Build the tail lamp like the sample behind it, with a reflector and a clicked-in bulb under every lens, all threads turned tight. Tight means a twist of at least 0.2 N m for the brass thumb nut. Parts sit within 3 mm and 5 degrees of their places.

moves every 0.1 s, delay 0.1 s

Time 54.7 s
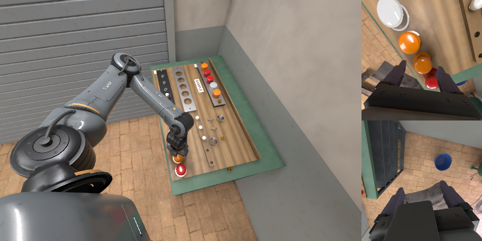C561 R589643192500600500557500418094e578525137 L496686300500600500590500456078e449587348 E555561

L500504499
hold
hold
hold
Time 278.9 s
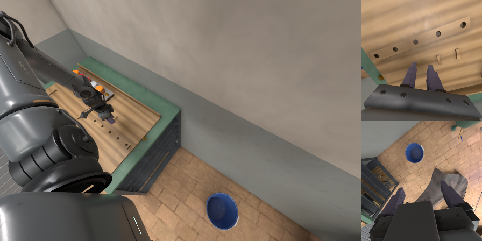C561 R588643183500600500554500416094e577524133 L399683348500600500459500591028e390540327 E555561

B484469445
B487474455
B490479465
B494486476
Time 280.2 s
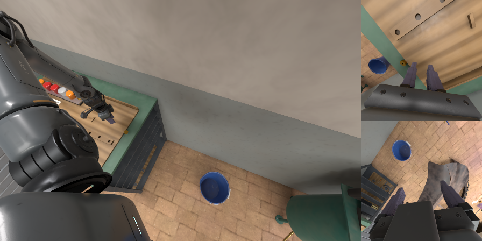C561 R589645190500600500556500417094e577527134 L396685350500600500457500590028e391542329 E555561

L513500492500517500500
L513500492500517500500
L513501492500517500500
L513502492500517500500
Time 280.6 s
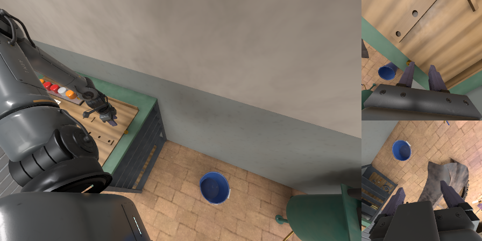C561 R589645190500600500556500417094e577527134 L401685347500600500480500598040e392542329 E555561

L513503492500517500500
L513503493500517500500
L513504492500518500500
L512506492500517500500
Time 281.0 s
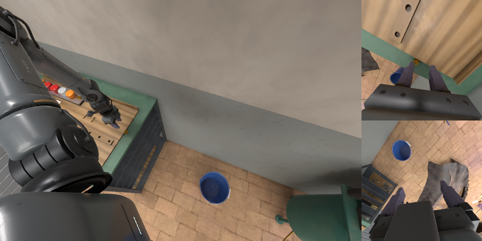C561 R589645190500600500556500417094e577527134 L407686343500600500507500600040e393543330 E555561

L511507493500516500500
L511508494500515502500
L509511494502509508500
L507513494505503513500
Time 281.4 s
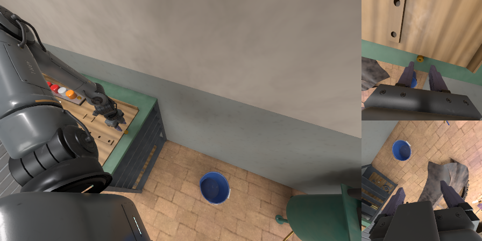C561 R589645190500600500556500417094e577527134 L412689340499600500532500595040e394547332 E555561

L505514496506500516500
L503515498506500517500
L501516499505500516500
L499515500505500514500
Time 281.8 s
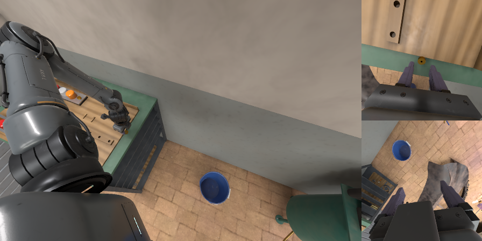C561 R589645190500600500556500417094e577527134 L414695338477597509534500594040e395561336 E555561

L498512501505500512500
L499508500503499509500
L500504500
L500501501501500501500
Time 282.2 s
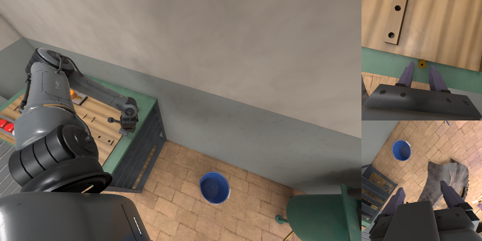C561 R589645189500600500556500417094e577527134 L414701338460590514534500594040e397579337 E555561

hold
hold
hold
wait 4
L496508501
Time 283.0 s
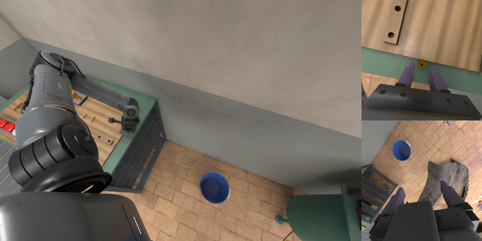C561 R589645190500600500556500417094e577527134 L414701338459590515534500594040e397580337 E555561

L492516503501500499500
L492516503
L495511502500501500500
L498506501
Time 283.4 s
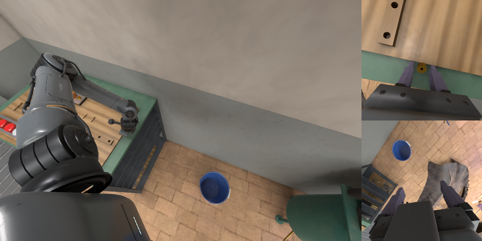C561 R589645189500600500556500417094e577527134 L411706339460590516534499594040e397582337 E555561

hold
L500503500500500500478
hold
hold
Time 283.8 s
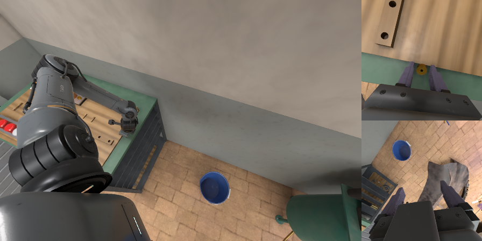C561 R589645190500600500556500417094e577527134 L411707339459590517535498594039e397583337 E555561

hold
hold
hold
hold
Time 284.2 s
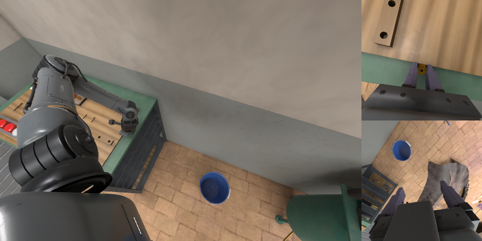C561 R589645190500600500556500417094e577527134 L411707340459590517535498594023e397583337 E555561

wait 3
L499493498497500494500
L501483498495500489500
L502474500494500486500
L504470499494500485500
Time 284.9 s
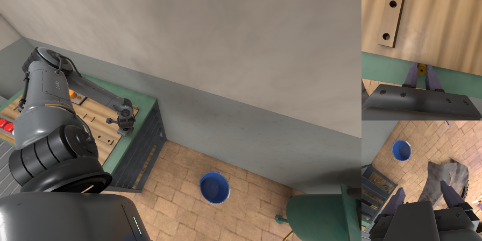C562 R589645189500600500556500417094e577527134 L411704339467593513535499594023e396574337 E555561

L504469498494500484500
L504470498494500485500
L504472498494500486500
L504477499495500488500
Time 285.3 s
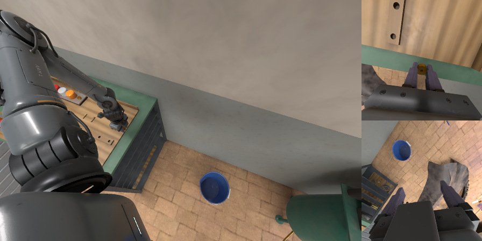C561 R589645190500600500556500417094e577527134 L413691338489599505535500594023e395550334 E555561

L502487499497500493500
L501496500
hold
hold
